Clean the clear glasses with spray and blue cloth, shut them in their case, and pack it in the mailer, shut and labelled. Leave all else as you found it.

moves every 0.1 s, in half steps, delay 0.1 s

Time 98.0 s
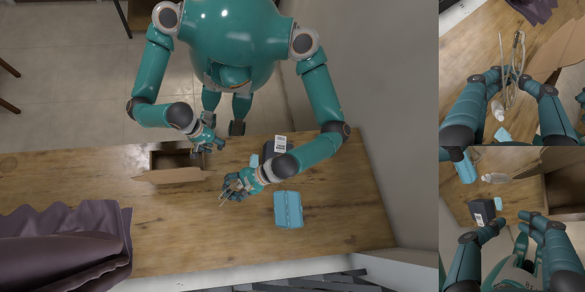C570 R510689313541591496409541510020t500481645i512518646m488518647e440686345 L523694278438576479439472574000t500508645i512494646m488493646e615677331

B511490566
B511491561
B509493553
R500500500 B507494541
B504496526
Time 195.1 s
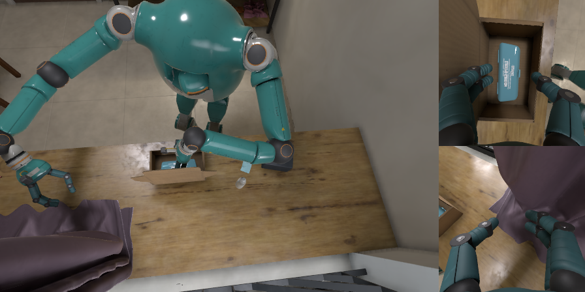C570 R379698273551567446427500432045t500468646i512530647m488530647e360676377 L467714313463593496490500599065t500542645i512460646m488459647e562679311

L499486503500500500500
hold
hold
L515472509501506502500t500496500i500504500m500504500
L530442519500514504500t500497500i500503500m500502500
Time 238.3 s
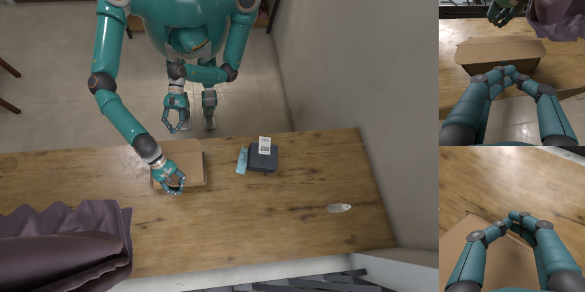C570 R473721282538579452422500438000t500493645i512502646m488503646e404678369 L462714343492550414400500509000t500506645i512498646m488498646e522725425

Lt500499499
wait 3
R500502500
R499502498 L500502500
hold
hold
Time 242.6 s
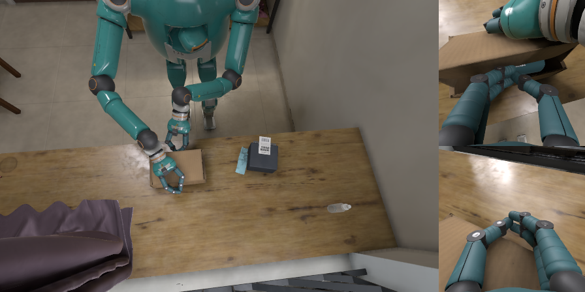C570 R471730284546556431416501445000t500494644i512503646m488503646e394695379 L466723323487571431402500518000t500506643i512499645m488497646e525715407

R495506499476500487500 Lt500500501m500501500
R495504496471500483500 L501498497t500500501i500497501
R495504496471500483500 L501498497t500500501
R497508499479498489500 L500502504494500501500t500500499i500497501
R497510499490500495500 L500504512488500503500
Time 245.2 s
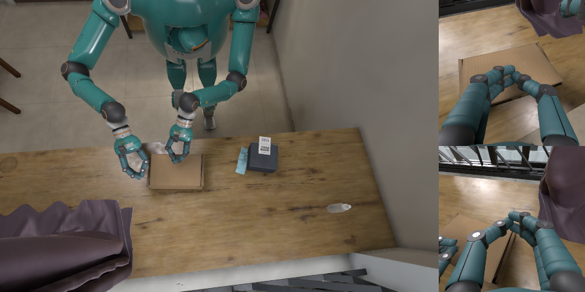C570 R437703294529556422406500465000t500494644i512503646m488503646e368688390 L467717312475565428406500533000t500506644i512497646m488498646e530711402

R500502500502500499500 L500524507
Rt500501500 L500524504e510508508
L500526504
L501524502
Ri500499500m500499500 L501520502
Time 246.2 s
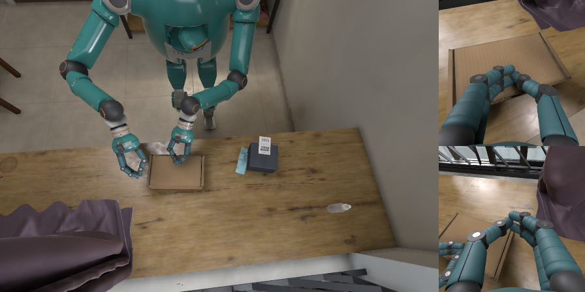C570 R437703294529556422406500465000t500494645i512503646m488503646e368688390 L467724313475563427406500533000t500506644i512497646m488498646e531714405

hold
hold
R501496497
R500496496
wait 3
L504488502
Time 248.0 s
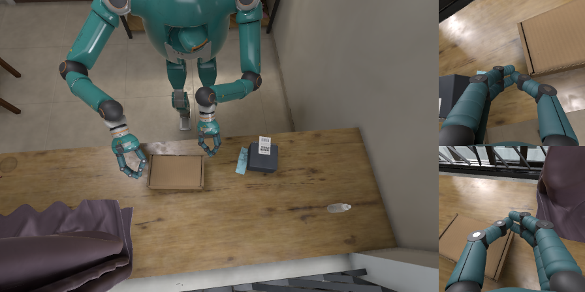C570 R437702293529556422406500465000t500494645i512503646m488503646e368688389 L507720322515575435409536521000t500506644i512497646m488497646e551711404

L590526509510488470500
L579536499508490471500
L563540492506490475500
L549536489505492481500
L538530489505494485500
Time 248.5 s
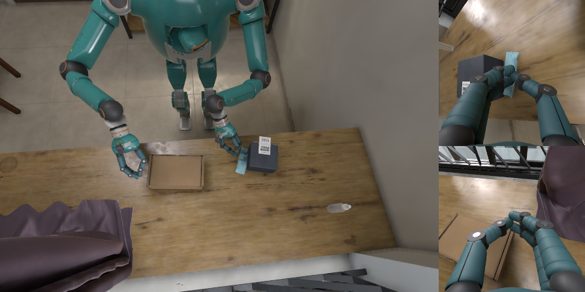C570 R437703293529556422406500465000t500494645i512503646m488503646e368688389 L529729323541572444420557515000t500506644i512497646m488497646e558710405

L520518495
hold
L500500500500500500500
hold
hold
hold
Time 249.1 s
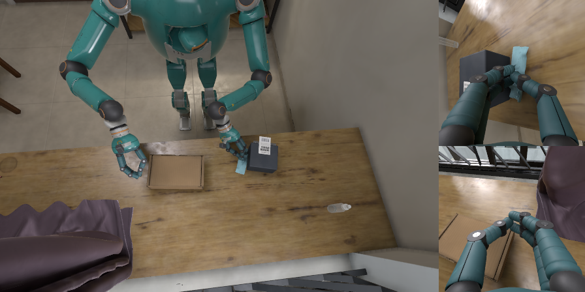C570 R437703293529556422406500465000t500494645i512503646m488503646e368688389 L533732322545571446422561515000t500506644i512497646m488497646e558709405

L497500499
hold
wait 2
L507514496
L514528489
L515534491e508500505
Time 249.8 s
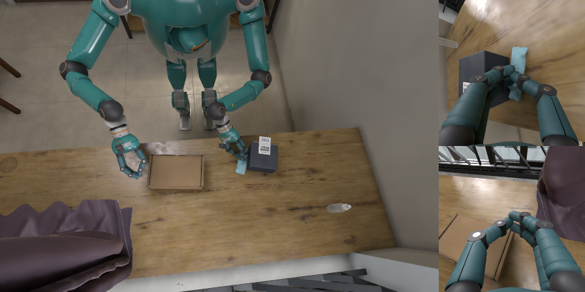C570 R437703293529556422406500465000t500494645i512503646m488503646e368688390 L534734321545571446422561515000t500506644i512497646m488497646e558710406

L510532494
L505528497
L502522499t500496499i500504499m500505499
L506510499t500491496i500508497m500509497
L511504498t500494497i500506497m500507497
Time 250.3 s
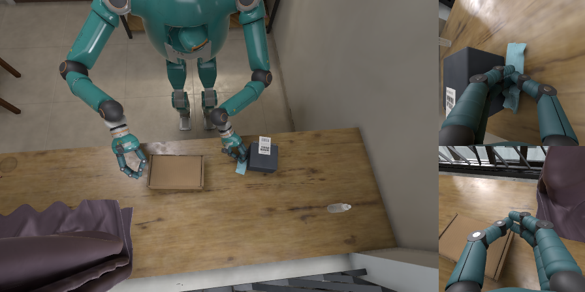C570 R437703293529556422406500465000t500494645i512503646m488503646e368688390 L536741320545571446422561515000t500505644i512497646m488498646e559711407

L515504498t500496498i500504498m500504498
L517504497t500497499i500503499
L517504497
L518504498
L522504498
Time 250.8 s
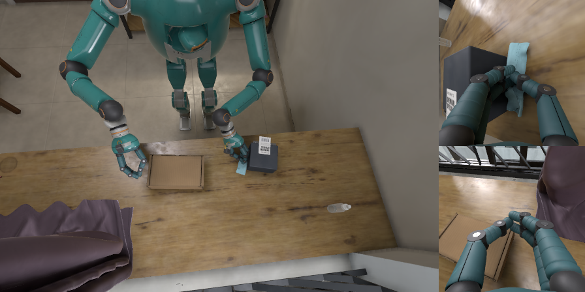C570 R437703294529556422406500465000t500494645i512503646m488503646e368688390 L538741319545571445422561515000t500506645i512498646m488501645e560710408

L526504496
L524506497t500494497i500504498
Lt500493497m500501499
Lt500491496i500505497
Lm500502498
Lt500490495i500505497
Lt500489495i500506497m500503498
Lt500488495
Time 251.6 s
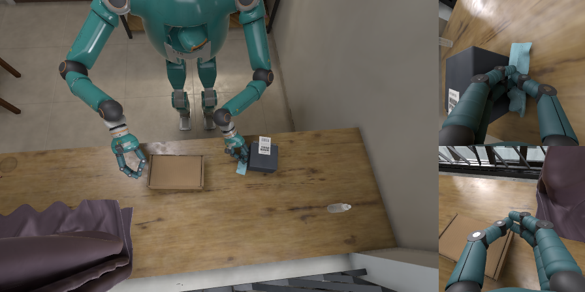C570 R437703294529556422406500465000t500494645i512503646m488503646e368688390 L539740319545570445422561515000t500506645i512499645m488504645e561710408

L522506498i500507497m500504498
L522504498t500487494m500504497
L522502498t500486493i500508496m500505497
L522500498i500509496
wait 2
L513500499m500505496
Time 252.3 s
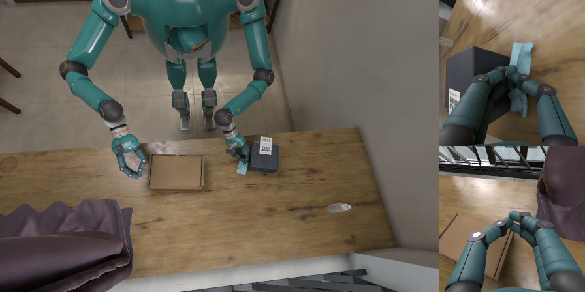C570 R437703293529556422406500465000t500494645i512503646m488503646e368688390 L540740319545571446422561515000t500506645i512500646m488504645e561710408

Lt500485493
Lm500506496
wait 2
Li500509495
hold
L509500499
L511498498
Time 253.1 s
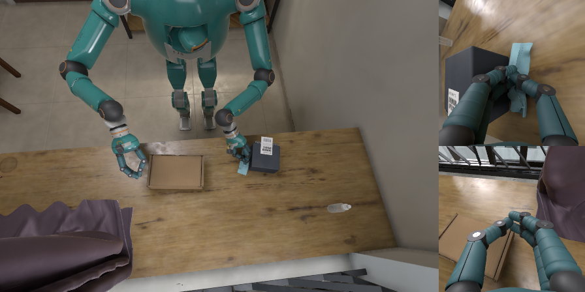C570 R437703293529556422406500465000t500494645i512503646m488503646e368688390 L541741319545571446422561515000t500505645i512500646m488503645e562710408

L513498499
L516498500
L518498498
hold
hold
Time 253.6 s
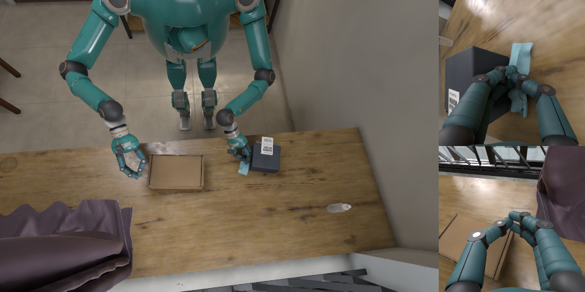C570 R437703293529556422406500465000t500494645i512503646m488503646e368688390 L542740319545571446422561515000t500505645i512500646m488504645e562710408

hold
hold
hold
hold
hold
L502496499
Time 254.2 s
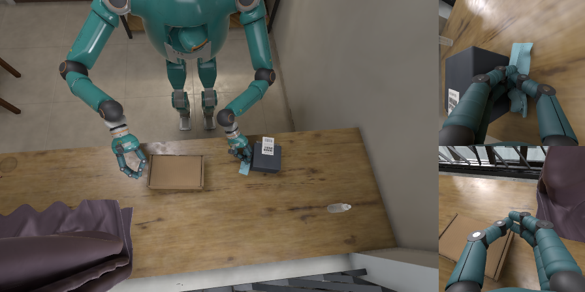C570 R437703293529556422406500465000t500494645i512503646m488503646e368688390 L542740319545571446422561515000t500505645i512500646m488503645e563710409

L495490499
L488482500
L484478505500502500500t500489494i500507496m500507496
L480472517501508497500t500491496i500507497m500507497e510494496
L480466533500514493500t500490495
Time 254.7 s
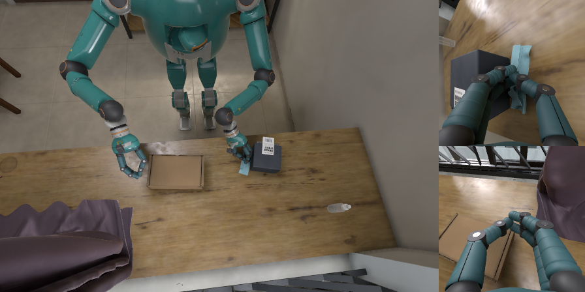C570 R437703293529556422406500465000t500494645i512503646m488503646e368688390 L540736320545571445423561516000t500504644i512499646m488501646e562709407

L486460546499522491500t500497497i500501498m500500498
L491460555501528490500t500509500i500489500m500488500
L503466555500530488500t500517501i500480501m500485500
L510472550499532487500t500518501i500482501m500480501
L516478549500532488500t500513501i500487501m500485501e566480539
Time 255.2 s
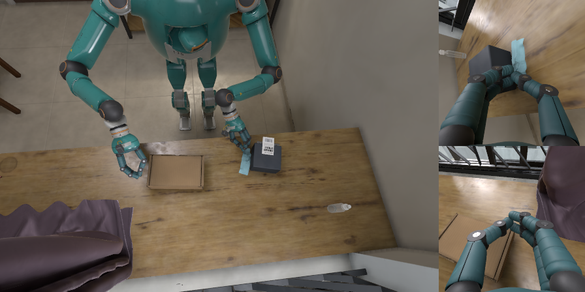C570 R437703293529556422406500465000t500494645i512503646m488503646e368688390 L537726333537566435435568533008t500514645i512487646m488490646e575708416

L518482545500532488500i500494500
L523484545502532487500
L523484542502530487500
L526484538500530488500
L529486536500532488500
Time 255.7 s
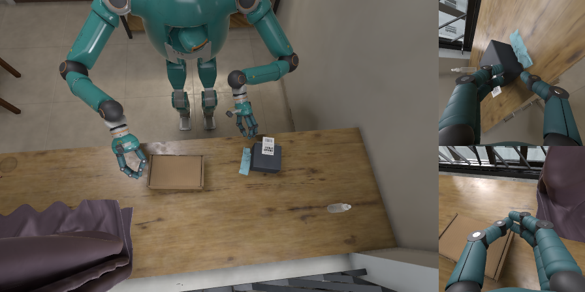C570 R437703293529556422406500465000t500494645i512503646m488503646e368688390 L542721345523563426456575550028t500523645i512478647m488478646e593700429

L533488531500532488500e569434559
L537490526499532487500e567422560
L541492522499532487500
L545494520500532488500
L545494517500532488500
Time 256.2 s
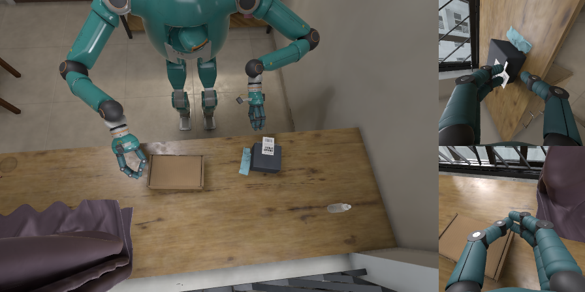C570 R437703293529556422406500465000t500494645i512503646m488503646e368688390 L552718353507560420482579558028t500523645i512478647m488478646e610678446

L547498516500532488500
L548498513500530488500
L543496509499528491500
L525498506500518496500
hold
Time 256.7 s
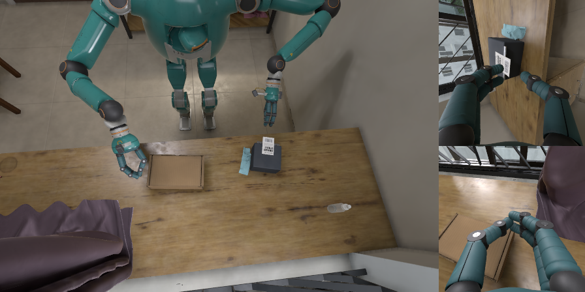C570 R437703293529556422406500465000t500494645i512503646m488503646e368688390 L565718357491560421507580560028t500523645i512478647m488478646e615653456

hold
hold
L504520479i500501500
L506538459t500496499i500503499m500503499
L501536448t500499500i500501500m500499500
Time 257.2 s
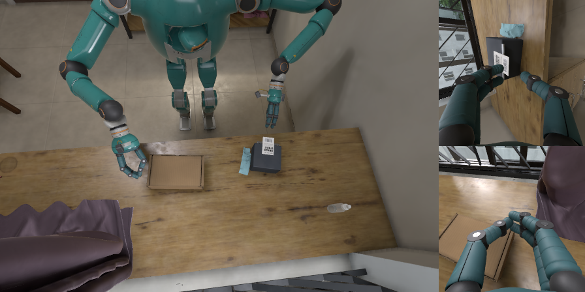C570 R437703294529556422406500465000t500494645i512503646m488503646e368688390 L565722353490560421507580560027t500523645i512479647m488478646e615660454

L498524447t500497499i500502499m500502499
L496512455t500501501i500499501m500500501
L496504467i500499500
L497500483
L500498496
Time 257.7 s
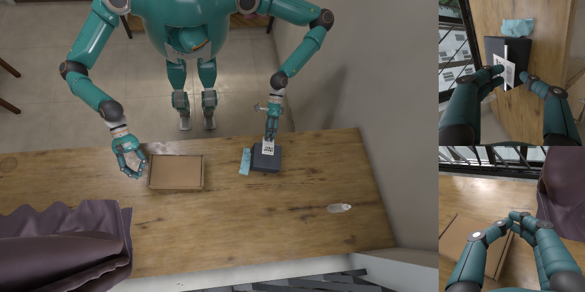C570 R437703293529556422406500465000t500494645i512503646m488503646e368688390 L564725342490560421507580560026t500522646i512479646m488479647e613668446

hold
Lt500495500i500504501m500505500
L500500500t500494500m500506500
Lt500494500i500505500
Lt500494500i500506500m500506500
Lt500494500i500506500m500506500
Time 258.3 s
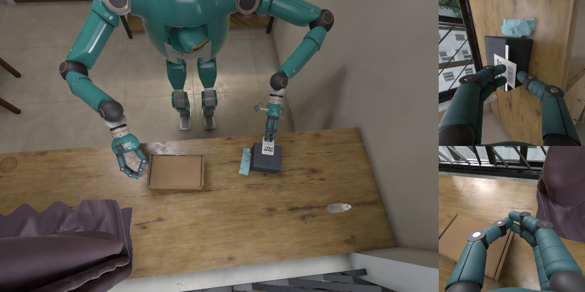C570 R437703293529556422406500465000t500494645i512503646m488503646e368688390 L565725342490560421507580560015t500516646i512484647m488485647e613668446

Lt500494500i500506500m500506500
Lt500494500i500506500m500506500
Lt500494500i500506500m500506500
Lt500494500i500506500m500506500
Lt500498499i500502499m500503499
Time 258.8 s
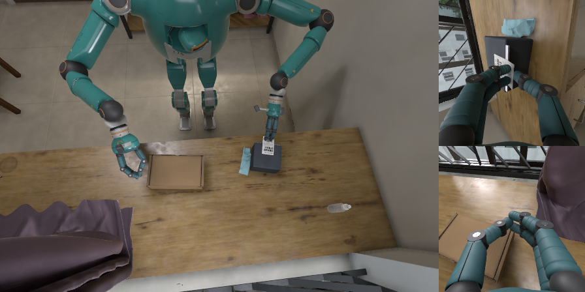C570 R437703293529556422406500465000t500494645i512503646m488503646e368688390 L564725342490560421507580559000t500509647i512491648m488492648e613668447

Lt500495497i500504498m500505497
Lt500492495i500506496m500507496
hold
hold
Lt500494497i500505498
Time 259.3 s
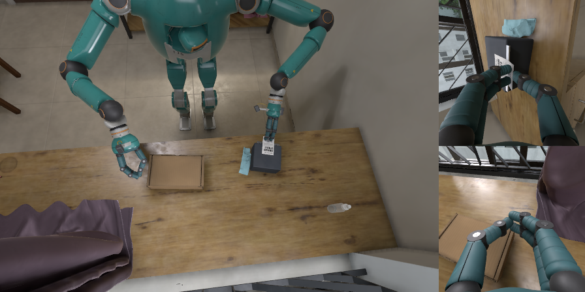C570 R437703293529556422406500465000t500494645i512503646m488503646e368688390 L564725342490560420507580559000t500507645i512492646m488492647e613668446

hold
hold
hold
hold
hold
L501492502
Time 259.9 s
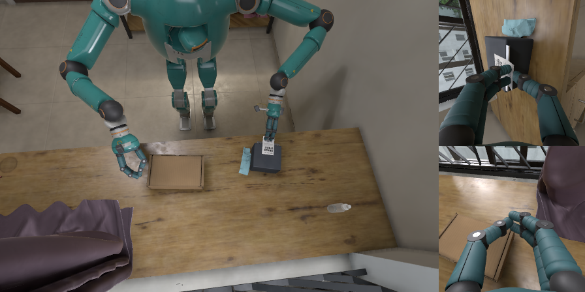C570 R437703293529556422406500465000t500494645i512503646m488503646e368688390 L564725342490560420507580559000t500507645i512492646m488492647e613669446

L501482502
L500476504
L499474505t500497499m500504499e504470500
L500474507t500499500i500501500m500502499
L501474509
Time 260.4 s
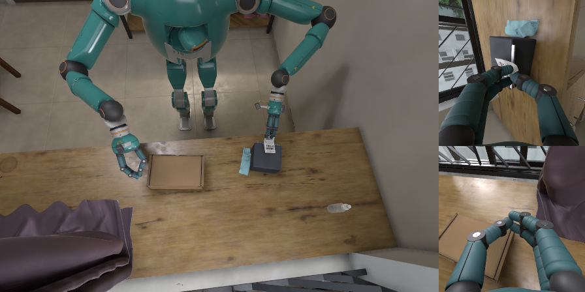C570 R437702293529556422406500465000t500494645i512503646m488503646e368688390 L565720343490560421507580560000t500505644i512494645m488495646e614662447

L502472515502502499500
L502466518
L502458522500500500500
L504454526t500497499m500502499
L502470518
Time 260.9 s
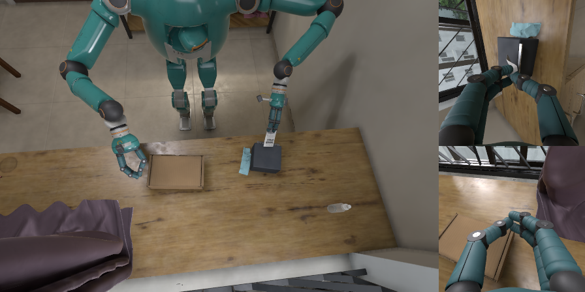C570 R437703293529556422406500465000t500494645i512503646m488503646e368688390 L565710348490560421508580560000t500506644i512494646m488495646e615648451

hold
Li500502499m500503499
hold
hold
hold
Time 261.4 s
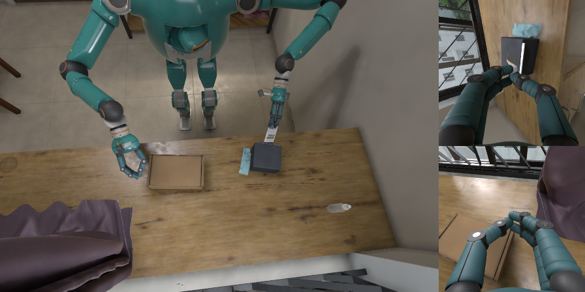C570 R437703293529556422406500465000t500494645i512503646m488503646e368688390 L565708349490560421508580560000t500505644i512494646m488495646e615646451

R513496506510496494500 L474500488
R523494511520494488500 L444500478500498500500
R528492511526492484500 L422500468500496500500
R529492513525492483500 L410500464500494500500
R529492513525492483500 L399498461e453596400
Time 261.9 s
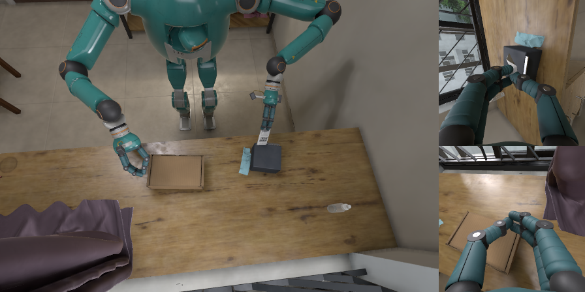C570 R442701296538564433409514462000t500494645i512503646m488503646e371685386 L552708344492560421506580560000t500505644i512494646m488495646e611667438

R527494514525492483500 L399498461500496500500e441580395
R527492514523490484500 L401498460500496500500e429570398
R526494512524490485500 L402500462501496502500e418558405
R528492511526492484500 L399498461501496502500e412546409
R526494512523494484500 L401500460500496500500e406534415
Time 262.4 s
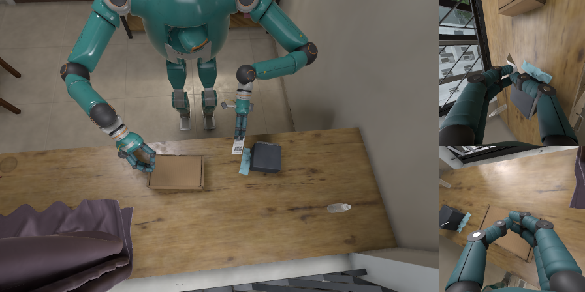C570 R450700300553570452416537461000t500494645i512503646m488503646e375683382 L524707333494561421504579561000t500505644i512494646m488495646e591685410

R516496507513496490500 L401500460500496500500e404524423
R505498501505498497500 L399498461500496500500e401516429
L400498463500496500500e400510439
L399498461501496502500e397502446
L401500460501496502500e398496452
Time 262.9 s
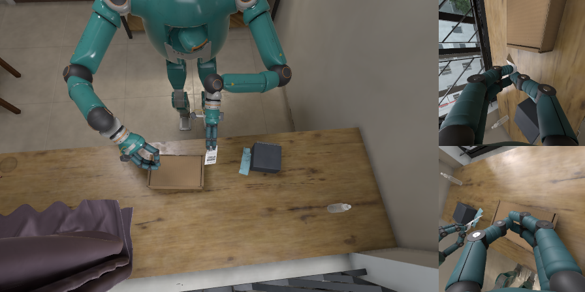C570 R453699302558571460419546463000t500494645i512503646m488503646e377683381 L496707322498561421502579561000t500505644i512494646m488495646e563689391

L403500461500496500500e399492461
L411500465t500497498i500503499m500504498e407488470
L420496469500498500500t500496498
R501502502 L433500475i500504499m500505498
L448498480500498500500t500497499i500502499m500504499
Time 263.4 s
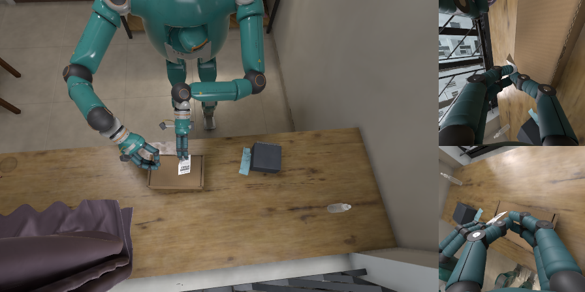C570 R453699302558571460419545463000t500494645i512503646m488503646e377683381 L471706312500562421500579562000t500505644i512495646m488495646e539686383

L471500487m500503499
L491500496t500498499
R500500500 Li500501500
hold
hold
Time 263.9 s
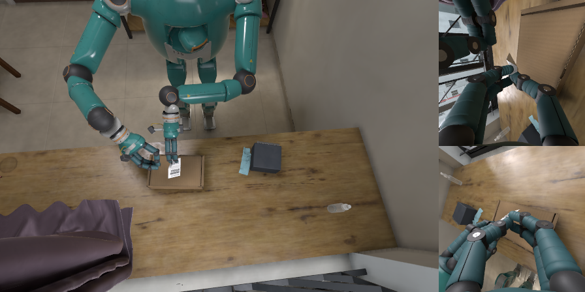C570 R453699302558571460419546463000t500494645i512503646m488503646e377683381 L466706310501562421500579562000t500505644i512495646m488496646e534685383

hold
hold
R499502503
hold
R500500500
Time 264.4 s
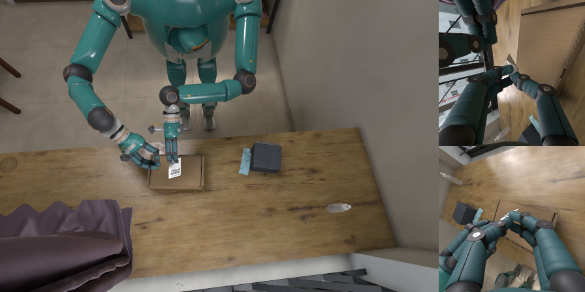C570 R453699302558571460419546463000t500494645i512503646m488503646e376683381 L466706310501562421500579562000t500505644i512495646m488496646e534685383

hold
hold
R509516485 L505526497
R521534469 L509552495
R528548457 L508558505
R529548452 L505550516e513524513
